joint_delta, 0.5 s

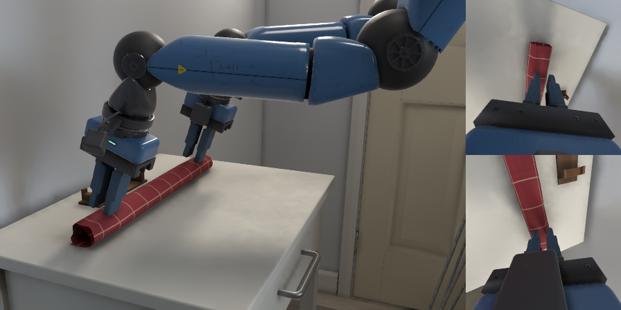R joints -30 34 53 -11 -69 -58, 629 58 46, 34 0 -94, 94 0 34, 16. L joints 16 23 71 6 -74 -107, 630 351 46, 34 0 -94, 94 0 34, 16. Torso joints 710. Base. Camera 206 889 307, 36 -89 -27, -93 -38 1

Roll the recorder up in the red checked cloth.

R507522480503499492500 L496522483499495505500 B500500500
